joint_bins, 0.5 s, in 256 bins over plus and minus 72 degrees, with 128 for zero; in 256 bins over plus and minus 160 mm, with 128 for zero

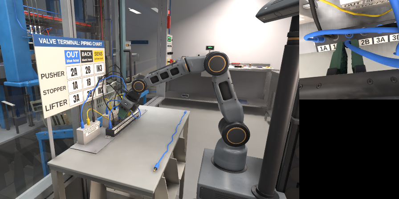R joints -10 13 101 -8 36 14, 579 80 93, 51 1 -86, 2 -100 0, 11. Torso joints 298. Base. Camera 139 861 408, 34 -90 -26, -93 -36 1

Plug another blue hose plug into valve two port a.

128 133 122 129 129 127 0 128 128 128 128
